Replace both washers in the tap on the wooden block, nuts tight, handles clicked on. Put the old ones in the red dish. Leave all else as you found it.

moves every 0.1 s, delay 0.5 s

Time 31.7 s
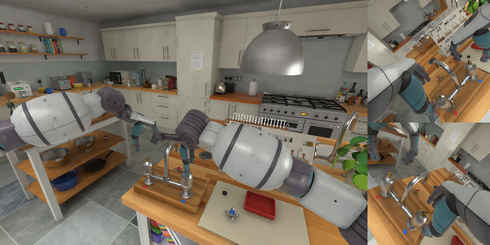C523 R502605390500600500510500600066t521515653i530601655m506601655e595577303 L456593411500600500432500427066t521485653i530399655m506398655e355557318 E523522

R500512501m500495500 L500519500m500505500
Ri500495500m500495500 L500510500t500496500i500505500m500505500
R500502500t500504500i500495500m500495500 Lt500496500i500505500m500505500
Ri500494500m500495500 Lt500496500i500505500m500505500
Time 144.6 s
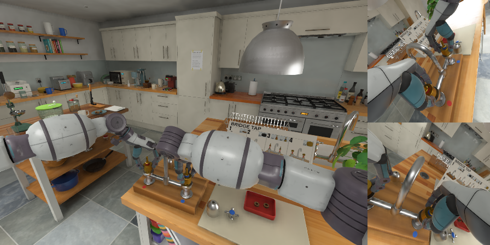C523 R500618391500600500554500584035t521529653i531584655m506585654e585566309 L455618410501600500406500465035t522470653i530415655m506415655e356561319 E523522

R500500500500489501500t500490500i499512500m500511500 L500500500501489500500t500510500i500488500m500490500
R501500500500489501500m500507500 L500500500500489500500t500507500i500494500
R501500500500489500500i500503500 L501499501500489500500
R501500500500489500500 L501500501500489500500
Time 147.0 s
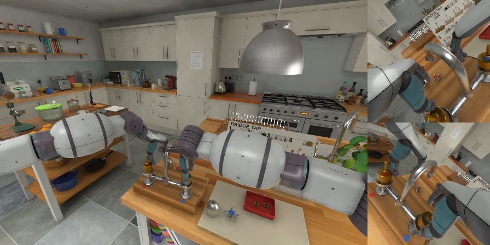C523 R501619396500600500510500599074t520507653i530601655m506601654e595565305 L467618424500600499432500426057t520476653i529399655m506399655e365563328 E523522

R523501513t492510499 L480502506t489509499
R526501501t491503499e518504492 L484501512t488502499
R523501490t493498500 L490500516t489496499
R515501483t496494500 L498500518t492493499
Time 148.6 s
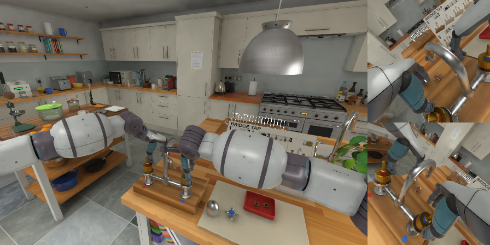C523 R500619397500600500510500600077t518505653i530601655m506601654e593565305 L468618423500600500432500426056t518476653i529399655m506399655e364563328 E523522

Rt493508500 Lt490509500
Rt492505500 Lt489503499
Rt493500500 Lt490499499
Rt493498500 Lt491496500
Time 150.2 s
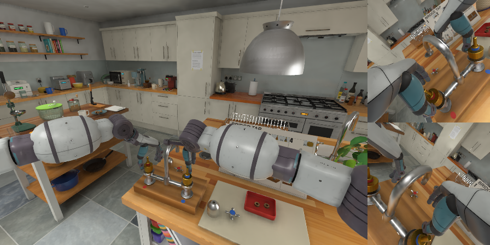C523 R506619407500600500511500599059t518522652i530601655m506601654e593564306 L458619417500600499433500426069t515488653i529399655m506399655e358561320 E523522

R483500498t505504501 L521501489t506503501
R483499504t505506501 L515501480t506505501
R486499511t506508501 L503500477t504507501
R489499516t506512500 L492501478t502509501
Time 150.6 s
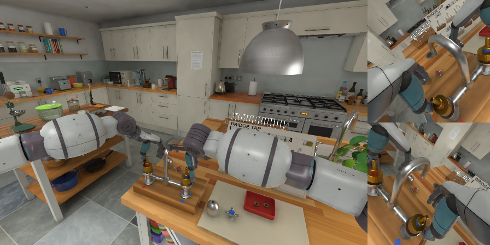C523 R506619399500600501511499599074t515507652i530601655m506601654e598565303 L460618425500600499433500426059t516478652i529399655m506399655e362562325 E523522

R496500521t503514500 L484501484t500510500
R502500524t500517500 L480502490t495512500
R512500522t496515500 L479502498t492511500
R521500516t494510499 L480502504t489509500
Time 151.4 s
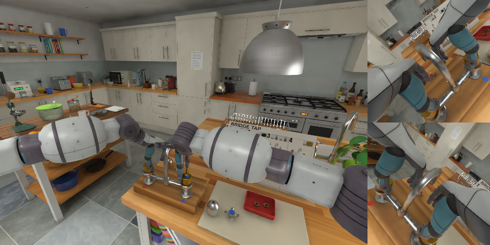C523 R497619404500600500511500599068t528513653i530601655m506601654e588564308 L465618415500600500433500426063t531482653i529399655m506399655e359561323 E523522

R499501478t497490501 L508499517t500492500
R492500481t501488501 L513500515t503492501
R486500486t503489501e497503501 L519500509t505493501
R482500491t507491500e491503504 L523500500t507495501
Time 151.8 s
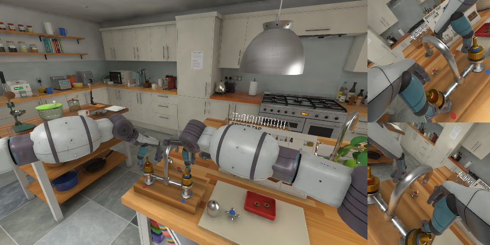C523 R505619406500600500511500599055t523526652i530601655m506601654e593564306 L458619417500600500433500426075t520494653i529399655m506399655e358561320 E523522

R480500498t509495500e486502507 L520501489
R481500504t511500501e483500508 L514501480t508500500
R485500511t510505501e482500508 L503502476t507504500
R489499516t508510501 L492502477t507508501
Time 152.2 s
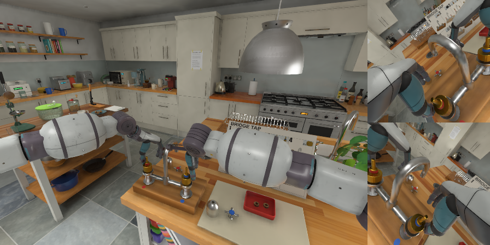C523 R507619398500600501511499599061t514520653i530601655m506601654e598564303 L460618424500600499433500426068t514487652i529399655m506399655e362561325 E523522

R496500520t504513501 L483503483t503511501
R502499523t500515500 L480503489t499515501
R511499522t496514500 L477503496t494518501
R519500516t494509499 L477503502t490518500
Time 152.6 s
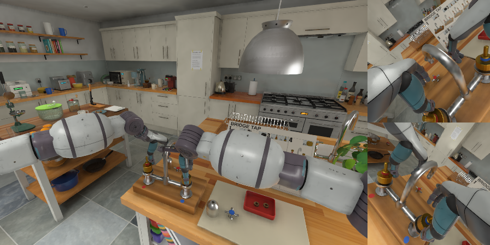C523 R500619397500600500510500599077t518504652i530601655m506601654e594565305 L468618422500600500432500426057t518477653i529399655m506399655e364562328 E523522

R525500505t491506500 L475502497t488522500
R524500494t489501500 L473502487t480525500
R515500484t490495500 L474502485t477528499
R503499479500499499500t495494500 Lt484509498
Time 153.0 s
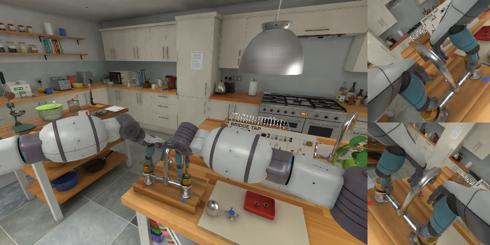C523 R498619405499600500511500599068t530513653i530601655m506601654e588564308 L465618415500600500433500426055t533474653i529399655m506399655e359561322 E523522

R497500479t498491500 Lt499493500
R493503481t502485501 Lt504488501
R487503484t506480502 Lt505489501
R481501488t509482501
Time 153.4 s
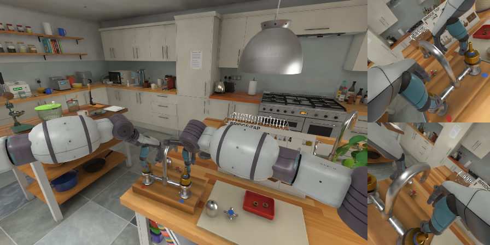C523 R505619406499600500511500599058t524523653i530601655m506601654e591564305 L458618413499600500434499425069t529488654i529399655m506399655e354560318 E523522

R481498486t510490501
R486498480t509497501e500503500 Lt501499500
R494499483t503503500
Rt499507500
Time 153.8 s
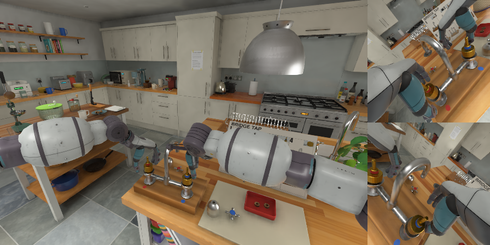C523 R507619399500600500510500599056t513525652i530601655m506601654e598564303 L455619411500600500433500426072t518491653i529399655m506399655e353559315 E523522

R502499499t498507500
hold
Rt499502500
hold
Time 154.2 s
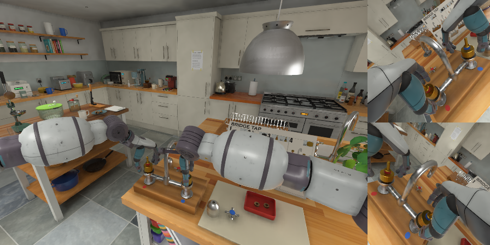C523 R501618393500600500510500599074t523507653i530601655m506601654e598565304 L456618411500600500433500426066t521486653i529399655m506399655e354559316 E523522

hold
R499500500 L499500499
hold
hold
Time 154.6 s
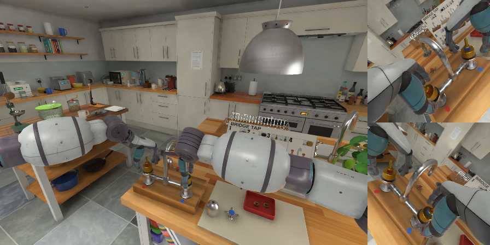C523 R501618390500600500510500599067t522514653i530601655m506601654e597565303 L455618411500600500433500426066t521485653i529399655m506399655e353559316 E523522

hold
R500501500500494500500 L500501500500494500500
R500501500500488500500t500501500i500498500m500498500 L500502500500488500500t500498500i500502500m500503499
R500502500500486500500t500505500i500495500m500495500 L501502500500486500500t500495500i500505500m500506499
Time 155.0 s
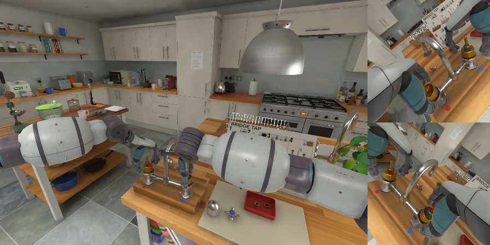C523 R500618390500600500510500599067t522514653i530601655m506601654e597565303 L455618411500600500433500426066t521485653i529399655m506399655e353559316 E523522

R500502500500485501500 L501501501500485500500
R501502500500485501500t500505500i500495500m500495500 L501501500500485500500t500496500i500505500m500505500
R501502500500487501500t500504500i500495500m500495500 L500502500501487500500t500496500i500505500m500504500
R500501500500492500500t500504500i500495500m500495500 L500501500501492501500i500506500m500504500
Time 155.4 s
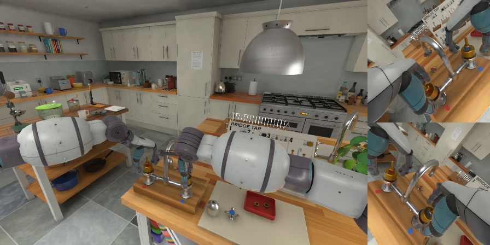C523 R500618390500600500507500600067t522514653i530601655m506601654e598565303 L455618411500600500435500424066t521485653i529399655m506399655e353559315 E523522

Rt500504500i500495500m500495500 Lt500496500i500506500m500504500
Rt499504500i500495500m500495500 Lt500496500i500506500m500504500
R500500500t499504500i500495500m500495500 Lt500496500i500506500m500504500
Rt500504500i500495500m500495500 Lt500496500i500506500m500504500
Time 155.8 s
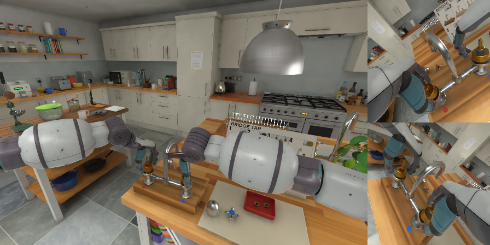C523 R500619390500600500486500599057t522519653i530596655m506596654e602565301 L455619411501600499453500412056t521481653i529404655m506405654e353559316 E523522

Rt500505500i500495500m500495500 Lt500496500i500501499m500504500
Rt500505500i500495500m500495500 Lt500496500i500500499m500504500
Rt500505500i500499500m500500499 Lt500496500m500504500
Rt500506499i500496499m500498499 Lt500501500m500504500
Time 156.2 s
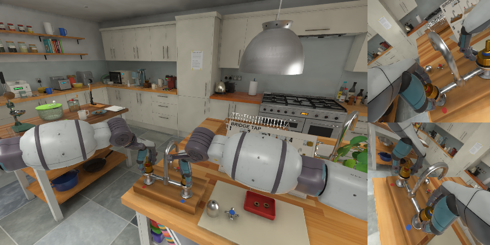C523 R500619390501600500479500598046t522524653i530590655m506589654e603565300 L455619411500600500459500409045t521476653i529411655m506410654e353560316 E523522

Rt502520495i500487496m500493497 Li500499500m500504500
Rt503532490i500478493m501488496 Lt500493499i500504500m500501500
Rt503532490i499478493 Lt501480496i500512498m500505498
Rt502525493i499483495m501491497 Lt502478495i500513497m501506497
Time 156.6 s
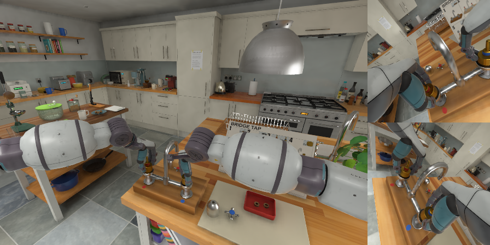C523 R500619390500600500479500598036t521528653i530585655m506584655e603565300 L455619411500600500459500409037t522472653i529413654m506415654e353560316 E523522

Rt502528491i499481494m500490497 Lt502477494i500513496m501507497
Rt503530491i499479494 Lt502476493i500515496m501508497
hold
Rt503533489i499477493m501488496
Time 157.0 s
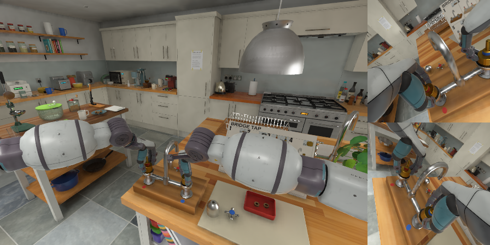C523 R500620390500600500480500598032t522531653i531583654m506583654e603565300 L455619411500600500459500409033t522470653i530414655m505418654e353560316 E523522

hold
Rt503527491i499481494m501491497 L501500500
R501500499t502525493i499483495m501492497 L502499500
Rt502526492i499482494m501491497 Lt502475493i499515496
Lt503472491i499518495m500509497
Rt503528491i500481494 Lt503468489i499520494m500510496
Rt503530490i500479493m501490496 Lt503467489i499521494m500511496
R501499500500503500500t503533489i499477492m501488496 L501499500500504500500
R501499500500509500500 L501499501500510500500t504467489
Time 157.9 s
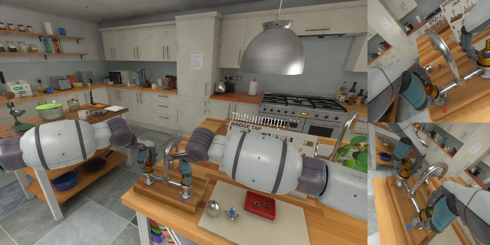C523 R500620390500600500480500598032t522531653i530583655m506583654e603565300 L455619411500600500459500409032t522469653i531414654m506418654e353560316 E523522

R501499500500514500500 L501499501500514500500e499496499
R501499500500517500500 L501499500500516499500
R502499500500517500500 L502499500500517499500
R503499500500517500500 L502499499500517500500t498467489m501508497
R503499500500517500500t509533489 L502499499500517500500
R503499500500518499500 L503499499500518500500t494468489i500522493
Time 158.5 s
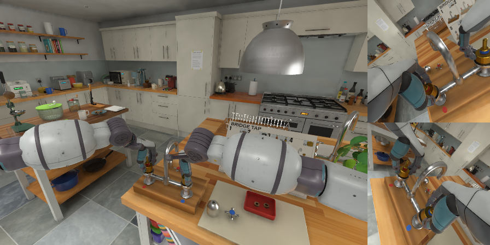C523 R500620390500600500485500599032t521531653i530583654m506583654e602565301 L455619411499600500454500411031t523468653i530414654m505419654e353560316 E523522

R503499500500518499500 L503499498500518500500t492468489i500523493
R503499500499518500500 L503499498500518500500
R504499499499518500500t512533489i499479493m500487495e485504507 L503499498500518500500t490468489i501523493
R504499499500517499500 L503499498500518500500
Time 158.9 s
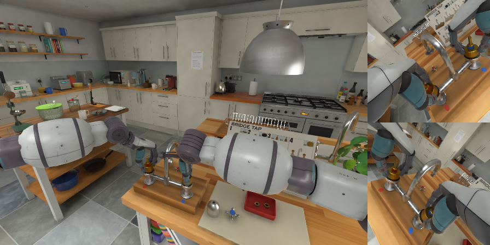C523 R500620390499600500507500600032t517531653i530582654m506584654e599565303 L455619411500600500435500424030t529467653i529414654m505421653e353559315 E523522

R504499499500514499500 L503499497499515500500t487469488
Rt515533489 L503499497
L503499497500505500500t485469488i501525493
Rt517534489 Lt484469488m502507497
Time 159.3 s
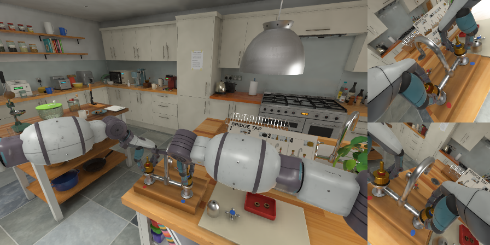C523 R500620390499600500533500594031t515531652i531581654m506584654e592566306 L455619411500600500418500443029t531467653i528413654m505421653e355560317 E523522

hold
Rt509517496i498490497m500493498 Lt494485496i501513497m501503499
Rt499500500i500499500m500499500 L504499496499503500500t506500500i500501500m499500500
Ri500501500m500501500 Lt509501500i499500500m500499500
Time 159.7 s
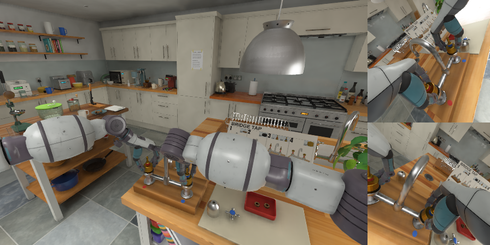C523 R500620390500600500545500589031t514532652i532581654m506584654e589566307 L455619411500600500411500454029t532466653i528412654m504422653e356560318 E523522

Rt500500499 Li499500500m500499500
Rt500501500i500501500m500502500 Lt503499500i500499500m500499500
Rt500500499m500502500 Lt501499500m500499500
Rt500496500i499503500m500505500 Lt500503500i500495500m500496500
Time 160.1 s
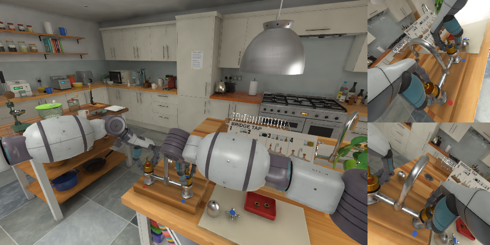C523 R500620390500600500545500589032t515531652i532581654m506584654e589566307 L455619411500600500411500455030t524467653i529412655m505421654e356560317 E523522

Rt504492500i498508500m500508500 Lt495508500i501492500m501488500
Rt506492501i498511500m500508500 Lt492510500m501485500
Rt505496501i498507500m500504500 L500500500t492506500m502491500
Li501500500m501498500
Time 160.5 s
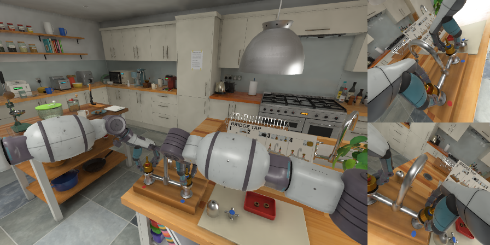C523 R501619390500600500547500589037t514528652i533584655m506586654e588566307 L455619411500600500410500457035t531470653i528411655m504418654e355561318 E523522

Rt502501500 Li501502500
Ri500499500 Lt499500500i501503500
hold
R500494500t500497500i500503500m500503500 L500493500t499504500i500497500m500496500
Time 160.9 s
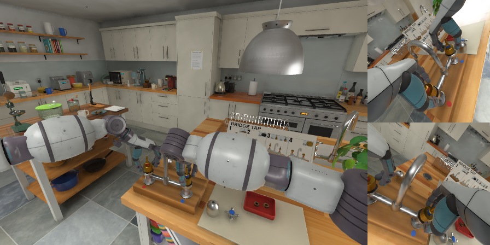C523 R501619390500600500547500588051t518522653i531592655m506593655e588566307 L455619410500600500410500457050t527476653i529403655m504408654e355561318 E523522

R500484500t500493500i500507500m500507500 L500479500t499506500i500494500m500493500e500491501
R500473500 L500463501
R500467499 L501451501
R502468497 L506457511
R505470497500498500500 L513474529500502500500t500501500
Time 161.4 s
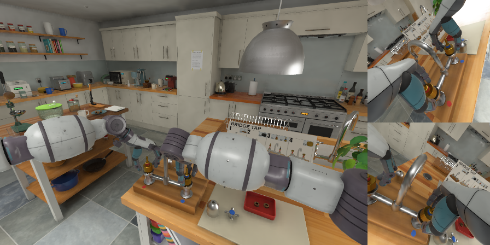C523 R501619390500600500547500588053t521521653i530594655m506594655e588566307 L455619410500600500410500457053t522479653i530405655m505405654e355561318 E523522

R511482495500496500500e514494494 L520495544
R519496493499493500500 L523509551499503501500
R524510489499491500500 L524514552500503501500
R528519485500489500500 L524515550501503501500e547507534
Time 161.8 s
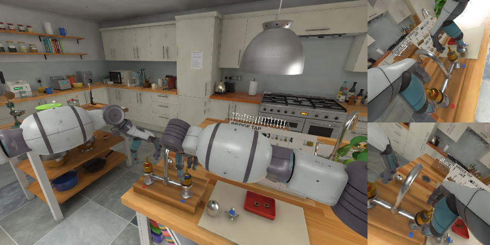C523 R501610390500600500547500588066t521515653i530601655m506601655e589561308 L455606411500600500410500457065t521484653i530399655m505399654e355557319 E523522

R529525483500488500500 L523515549502502501500e549505532
R529527482500488501500 L522515549502502501500e553504531
R528528483500489501500 L519524544501502500500e550508526
R527527485500490500500 L515536534
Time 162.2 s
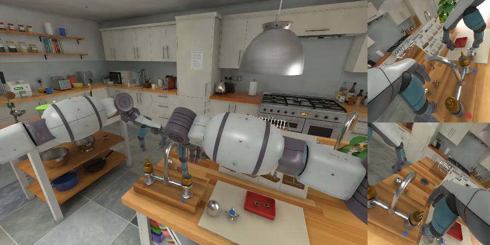C523 R505602388500600500542500591066t521515653i530601655m506601655e594558306 L462601426501600499409500459066t521485653i530399655m505399654e369559331 E523522

R524524487499491500500 L508543521501501501500
R520519489499492500500 L503538509
R513513491500494501500 L499525502
R506507495500497501500 L498513499
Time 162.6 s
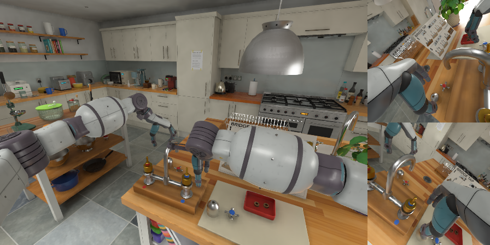C523 R516612382500600500526500596066t521515653i530601655m506601655e609563297 L472607446500600499407500463066t521485653i530399655m505399654e389562345 E523522

hold
hold
hold
hold
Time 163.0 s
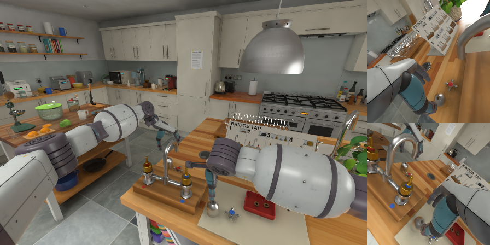C523 R526621375501600500513500599066t521515653i530601655m506601655e621567286 L476621455500600498406499465066t521485653i530399655m505399654e402567350 E523522

R499512500 L500512500
R498527500 L500526500
R498542500 L500542501e506516499
R499544501t500503500i500498500m500498500 L500544502t500498500i500502500m500502500e506515499
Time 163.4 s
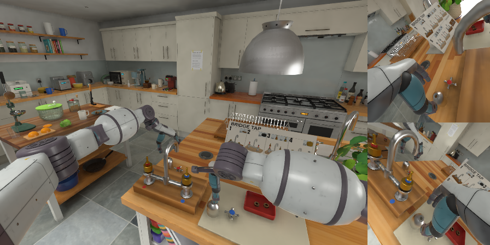C523 R528623375500600500511500599066t521515653i530601655m506601655e623568285 L476625456500600499406500465066t521485653i530399655m505399654e402569350 E523522

R500536501t500507500i500495500m500495500 L500537501t500495500i500505500m500505500
R501525499t500506500m500495500 L500526499t500495500
R500512499t500505500i500495500m500495500 L500511499t500495500i500505500m500505500
Rt500503500i500495500m500495500 L500503499501500500500t500496500i500505500m500505500
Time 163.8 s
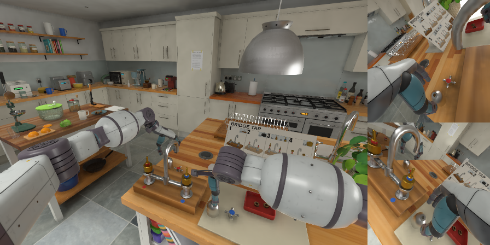C523 R527630375500600500511500599066t521515653i530601655m506601655e622574285 L476632456500600499406500465066t521485653i530399655m505399654e404573350 E523522

Rt500503500i500495500m500495500 Lt500496500i500506500m500505500
Rt500503500i500495500m500495500 Lt500496500i500506500m500505500
Rt500503500i500495500m500495500 Lt500496500i500506500m500505500
Rt500499500i500495500m500495500 Lt500501500i500501500m500505500
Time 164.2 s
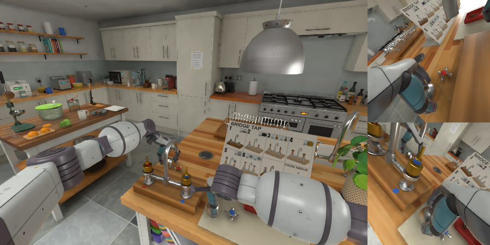C523 R527643374500600500511500599057t521520653i530597655m506597655e621579283 L476645456500600499406500465058t521482653i530403655m505403654e405577349 E523522

Rt500503500i500498500m500499500 Lm500505500
Rt501511499i500495499m500498499 Lm500505500
Rt501520497i500491498m500497498 Lt500492499i500506499m500501500
Ri500490497m500495498 Lt501484498i499511498m501502499
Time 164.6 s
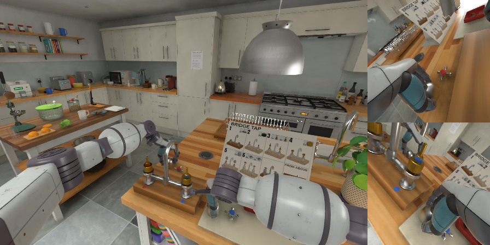C523 R527644375500600500511500599048t521523653i530591655m506591655e621580283 L476646456500600500406500465048t522478653i530409655m505408654e405578349 E523522

Rt501520496i499487497m500492498 Lt501478496i499514497m501504498
Rt502519496
Lt502479496i500514497m500506498
hold
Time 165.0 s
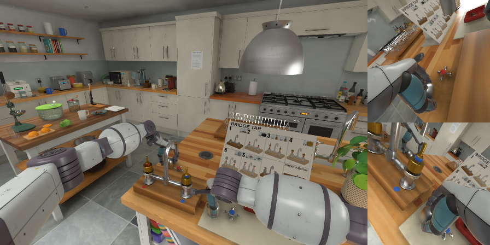C523 R527644375500600500511500599045t521525653i530589655m506589654e621580283 L476646456500600500406500465046t521479653i530411655m505414655e405578349 E523522

R500498500 L500498500
R500491500 L500490500
R500481500 L500478500
R500468500 L500462500
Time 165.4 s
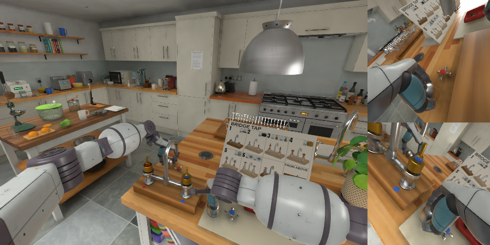C523 R527644375500600500511500599044t521525653i530589654m505589654e621580283 L476646456500600500406500465043t521476653i530412655m506413654e405578349 E523522

R500459499 L500451499
R500453499 L500444499e492474502
R499452499 L498445496500499500500e489474500
R497452501 L493451484499495500500e472478491
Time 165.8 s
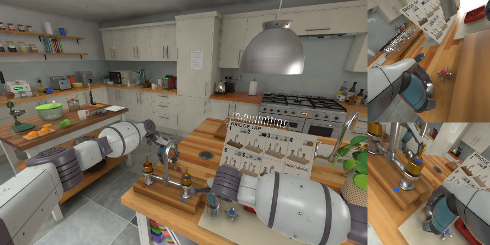C523 R527640374500600500511500599044t521525653i530589654m505589654e622578283 L476642456500600500406500465043t521476653i530412655m506413654e404576349 E523522

R495451503 L487458471499491500500e456482482
R487456506 L481467461500488500500e446485474
R479459511 L479469456500487499500e445485469
R471466516 L478472454499487499500e448487466
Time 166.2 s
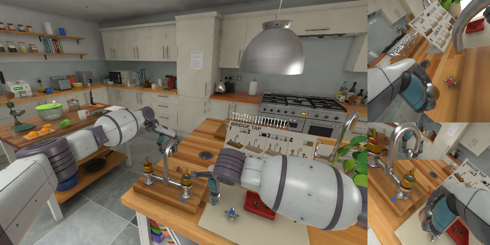C523 R527623374500600500511500599044t521525653i530589654m505589654e623568285 L475621455500600500407500464043t521476653i530412655m506413654e400567349 E523522

R466473519 L479475454499487499500e453487467
R463479521 L480475455499487499500e457487466
R464484521 L480475455499486499500
R467492520 L481481456499487499500
